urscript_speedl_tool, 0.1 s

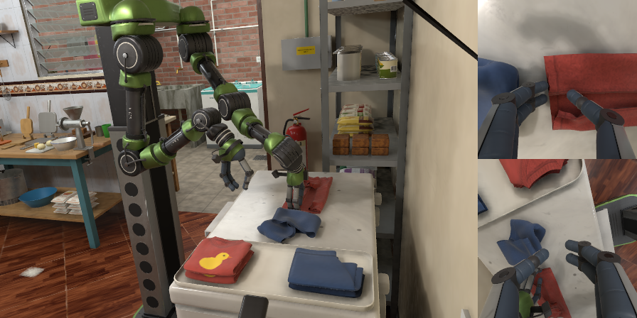R -37 446 1117, 13 99 -6, -82 14 55, 25, tips 0 -22 145, 12 20 147, -12 20 146. L 159 573 1207, 1 100 5, 46 -5 88, 29, tips 0 23 145, 12 -22 146, -12 -22 147. Base. Camera 598, -3 30 95, 100 9 0

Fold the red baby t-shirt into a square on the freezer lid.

speedl(in_tool([0.000, 0.000, 0.000, 0.00, 0.00, 0.00]), a=5) # right
rq_move(206) # right
set_thumb([0.000, 0.000, 0.000]) # right
set_index([0.000, 0.000, 0.000]) # right
set_middle([0.000, 0.000, 0.000]) # right
speedl(in_tool([0.000, -0.002, 0.017, 0.00, 0.00, 0.00]), a=5) # left
rq_move(198) # left
set_thumb([0.000, 0.000, 0.000]) # left
set_index([0.000, 0.000, 0.000]) # left
set_middle([0.000, 0.000, 0.000]) # left
set_base([0.000, 0.000, 0.00])
